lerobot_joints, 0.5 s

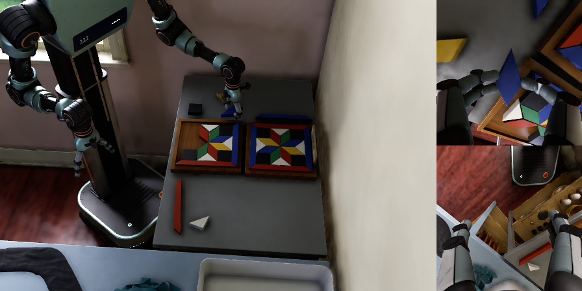R joints -27 3 135 3 -108 -88, 262 -243 169, 0 0 -100, 0 100 0, 126, tips 0 -75 146, 12 74 147, -12 74 147. L joints 0 17 88 17 -88 155, 416 347 53, 0 0 -100, 91 -41 0, 34, tips 0 27 130, 12 -23 130, -12 -25 130. Torso joints 884. Base. Camera 1254 -724 1402, -43 50 -75, 77 64 -1
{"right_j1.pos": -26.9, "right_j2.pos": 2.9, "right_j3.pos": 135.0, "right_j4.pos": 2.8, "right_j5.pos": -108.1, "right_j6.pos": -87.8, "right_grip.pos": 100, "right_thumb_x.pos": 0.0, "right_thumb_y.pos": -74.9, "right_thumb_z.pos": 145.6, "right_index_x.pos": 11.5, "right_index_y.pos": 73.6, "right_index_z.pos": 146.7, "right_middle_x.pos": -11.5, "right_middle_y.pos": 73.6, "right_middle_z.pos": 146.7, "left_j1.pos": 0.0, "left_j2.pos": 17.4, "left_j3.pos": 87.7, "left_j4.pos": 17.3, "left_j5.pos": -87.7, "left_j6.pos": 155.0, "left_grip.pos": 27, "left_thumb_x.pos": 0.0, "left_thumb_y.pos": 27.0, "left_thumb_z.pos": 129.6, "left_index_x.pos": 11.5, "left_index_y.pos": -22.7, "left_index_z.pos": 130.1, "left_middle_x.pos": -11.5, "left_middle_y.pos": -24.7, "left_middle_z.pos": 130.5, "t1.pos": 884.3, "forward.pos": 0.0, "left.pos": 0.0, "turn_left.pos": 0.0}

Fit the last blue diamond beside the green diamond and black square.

{"right_j1.pos": -27.4, "right_j2.pos": 6.1, "right_j3.pos": 135.0, "right_j4.pos": 6.0, "right_j5.pos": -107.4, "right_j6.pos": -85.4, "right_grip.pos": 100, "right_thumb_x.pos": 0.0, "right_thumb_y.pos": -74.9, "right_thumb_z.pos": 145.6, "right_index_x.pos": 11.5, "right_index_y.pos": 73.6, "right_index_z.pos": 146.7, "right_middle_x.pos": -11.5, "right_middle_y.pos": 73.6, "right_middle_z.pos": 146.7, "left_j1.pos": -0.4, "left_j2.pos": 16.8, "left_j3.pos": 89.0, "left_j4.pos": 16.4, "left_j5.pos": -88.3, "left_j6.pos": 155.4, "left_grip.pos": 15, "left_thumb_x.pos": 0.0, "left_thumb_y.pos": 23.8, "left_thumb_z.pos": 128.3, "left_index_x.pos": 11.5, "left_index_y.pos": -20.9, "left_index_z.pos": 129.9, "left_middle_x.pos": -11.5, "left_middle_y.pos": -20.1, "left_middle_z.pos": 128.6, "t1.pos": 884.4, "forward.pos": -5.9, "left.pos": -26.9, "turn_left.pos": -0.9}
